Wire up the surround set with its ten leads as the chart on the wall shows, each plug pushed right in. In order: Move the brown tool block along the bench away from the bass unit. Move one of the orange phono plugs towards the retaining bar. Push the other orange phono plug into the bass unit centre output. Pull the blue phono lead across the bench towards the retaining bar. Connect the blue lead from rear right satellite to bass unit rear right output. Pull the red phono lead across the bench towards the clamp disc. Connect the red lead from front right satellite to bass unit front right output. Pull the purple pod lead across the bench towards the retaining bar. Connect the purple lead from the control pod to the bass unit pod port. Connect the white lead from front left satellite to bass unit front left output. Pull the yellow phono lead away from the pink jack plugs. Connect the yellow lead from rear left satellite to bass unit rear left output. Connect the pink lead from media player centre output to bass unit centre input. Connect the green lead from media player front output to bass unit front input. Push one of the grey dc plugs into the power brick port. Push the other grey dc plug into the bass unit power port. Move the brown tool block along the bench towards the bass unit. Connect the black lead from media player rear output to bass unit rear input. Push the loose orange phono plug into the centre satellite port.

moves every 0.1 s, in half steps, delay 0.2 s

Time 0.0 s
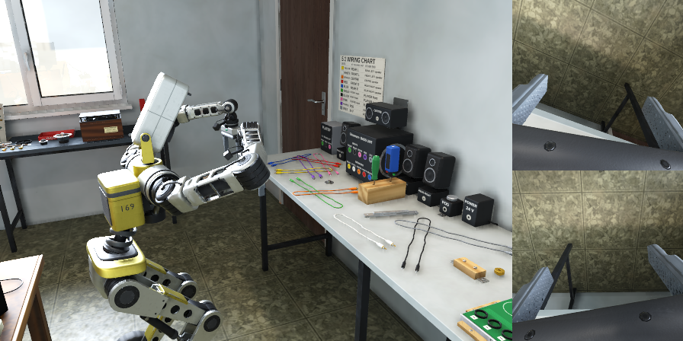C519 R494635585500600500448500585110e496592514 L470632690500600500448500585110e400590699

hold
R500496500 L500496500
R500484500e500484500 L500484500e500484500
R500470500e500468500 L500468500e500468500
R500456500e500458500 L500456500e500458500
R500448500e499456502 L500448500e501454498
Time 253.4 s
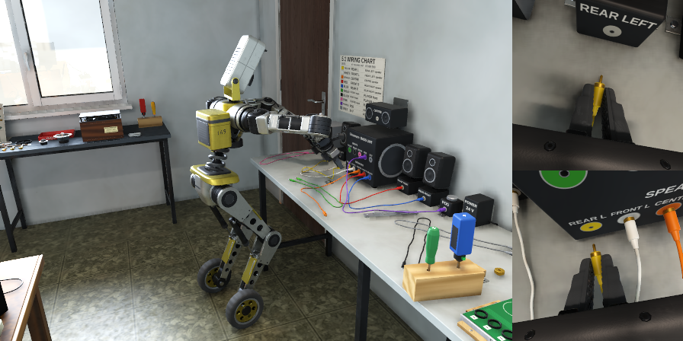C519 R601663719554582519533500406011e562592642 L597674783554582519533500406011e512599809

L521482505
L538466512
L529474511
hold
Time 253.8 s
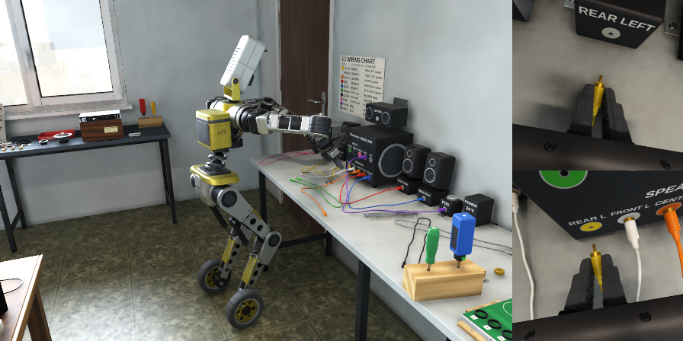C519 R601663719554582519533500406011e562592642 L599672784554582519533500406010e513599808

hold
L500498500
hold
hold
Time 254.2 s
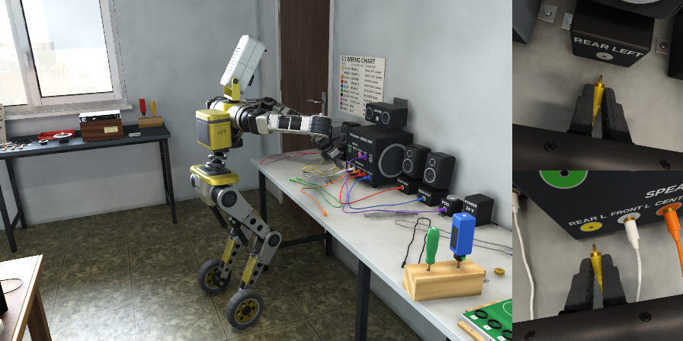C519 R601663719554582519533500406011e562592642 L603669785554582519533500406010e513599806

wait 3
R510500502e504492508 L514502505
R523500506 L525502510
R523500506 L523502509
R515500506 L517500507
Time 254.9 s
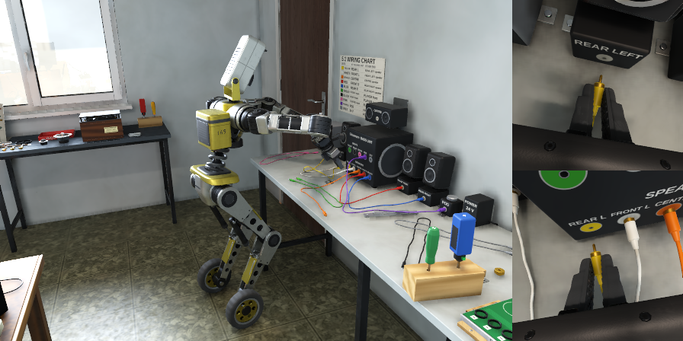C519 R602663719554582519533500406011e563591643 L604669786554582519533500406010e514599805

R511500505 L512500504
R509500504 L509500501
R508500503 L506500502
R506500502 L506500502
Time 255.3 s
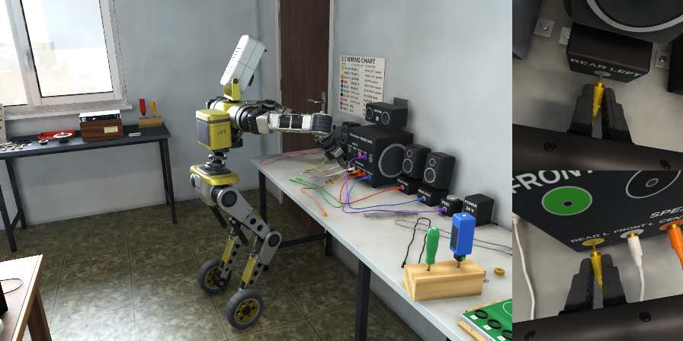C519 R606663721554582519533500406011e564591645 L608669787554582519533500406010e515602802

L506500502
R504500501
hold
hold
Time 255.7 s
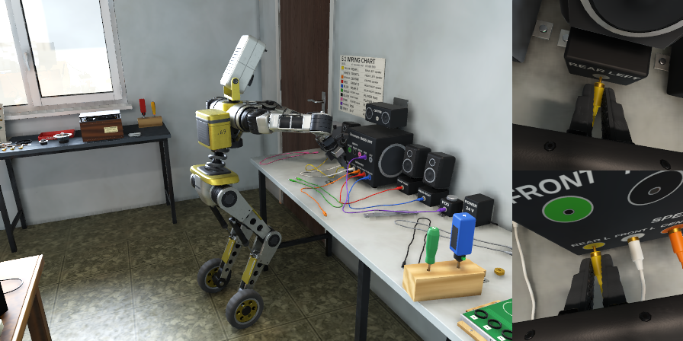C519 R607663721554582519533500406011e564591645 L609669787553582519533500406010e515602800

R508500503 L509500504
R514500505 L514500505
R517500507 L517500507
R520500506 L520500506
R521500508 L523500509
